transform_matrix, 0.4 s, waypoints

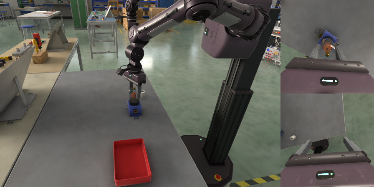R 553 -269 1124, 0 0 -100, 0 -100 0, 110. L 530 189 966, 0 0 -100, 64 -77 0, 50. Camera 523 923 1400, -3 -86 -51, -100 2 2
right matrix: 1.000 0.000 -0.002 0.553 0.000 -1.000 0.001 -0.269 -0.002 -0.001 -1.000 1.124; gripper: 0.110
left matrix: 0.772 0.636 0.001 0.530 0.636 -0.772 0.004 0.189 0.003 -0.002 -1.000 0.966; gripper: 0.050

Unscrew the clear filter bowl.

right matrix: 1.000 -0.002 -0.001 0.553 -0.002 -1.000 0.002 -0.269 -0.001 -0.002 -1.000 1.125
left matrix: 0.600 0.800 -0.001 0.530 0.800 -0.600 0.004 0.189 0.002 -0.003 -1.000 0.966; gripper: 0.040
